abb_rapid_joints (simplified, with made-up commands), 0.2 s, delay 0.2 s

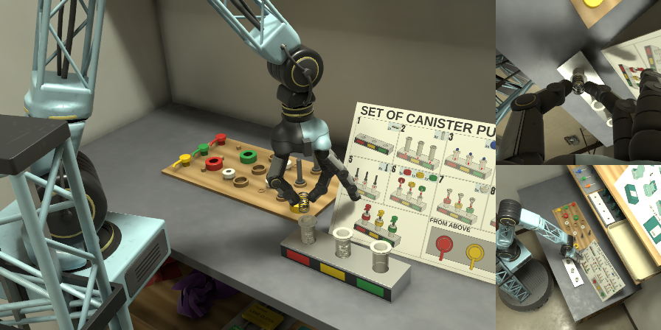R joints 46 12 1 132 0 35 13, 379 -324 997, 0 0 -100, 52 -85 1, 17, tips 0 -21 175, 30 106 171, 0 18 177, -30 99 175. Torso joints 503. Camera -602 -660 1637, 80 37 -48, 37 -92 -10
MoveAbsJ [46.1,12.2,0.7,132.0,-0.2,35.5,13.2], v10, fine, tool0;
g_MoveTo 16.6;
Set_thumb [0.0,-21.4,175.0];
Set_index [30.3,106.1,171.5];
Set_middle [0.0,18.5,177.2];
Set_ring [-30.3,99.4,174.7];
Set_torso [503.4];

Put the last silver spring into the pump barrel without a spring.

MoveAbsJ [55.9,16.3,-0.6,125.1,0.0,37.6,1.9], v300, fine, tool0;
g_MoveTo 2.0;
Set_thumb [0.0,-10.9,171.5];
Set_index [30.3,106.0,171.5];
Set_middle [0.0,2.8,171.1];
Set_ring [-30.3,99.1,174.9];
